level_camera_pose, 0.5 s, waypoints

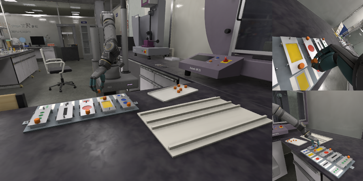R -188 236 651, -4 100 -5, -65 -6 -76, 10, tips 13 28 104, 18 53 105, 4 49 104. Base. Camera 1112, 0 35 94, 100 1 0
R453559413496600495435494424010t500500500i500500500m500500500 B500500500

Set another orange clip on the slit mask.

R422560398495600496427493432000t502509497i500493498m500498499
